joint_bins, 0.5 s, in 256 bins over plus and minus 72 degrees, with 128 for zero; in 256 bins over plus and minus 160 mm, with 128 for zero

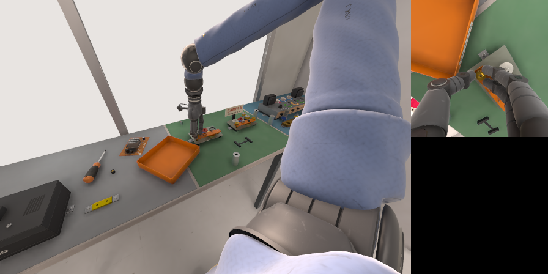R joints -24 135 20 126 -56 25 -157, 597 -404 66, 0 -1 -100, 62 -78 1, 13, tips 0 -19 177, 15 14 178, -15 18 178. Torso joints 507. Base. Head -40 37. Camera 120 -62 487, 61 -52 -60, -65 -76 0

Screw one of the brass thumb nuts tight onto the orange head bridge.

128 129 128 128 128 128 118 0 128 136 126 128 123 125 128 125 126 128 128 128 128 128 128
